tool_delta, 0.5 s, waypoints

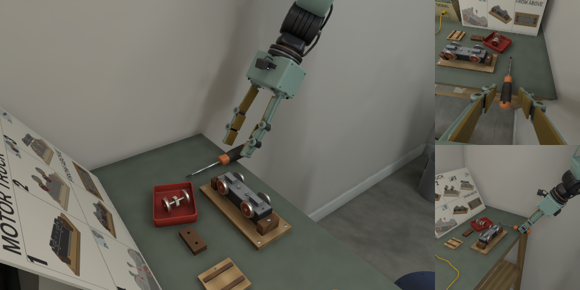R 61 431 689, -45 83 -33, -58 1 81, 65. Camera 477, 0 54 84, 100 0 0

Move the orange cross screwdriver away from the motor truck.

R513499503500434499500
